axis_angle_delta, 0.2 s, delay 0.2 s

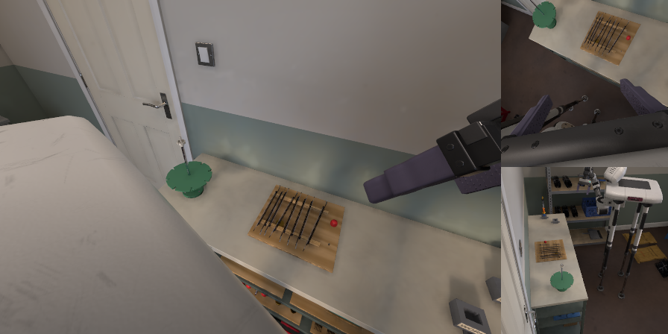R 453 42 574, 14 47 -87, 85 -51 -14, 110. Base. Head 46 39. Camera 229 61 713, 54 55 -63, 71 -70 0

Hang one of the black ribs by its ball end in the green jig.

position: 0.0 0.1 0.0; rotation: -0.95 0.29 -0.10 0.1
base: -0.3 5.8 -0.4
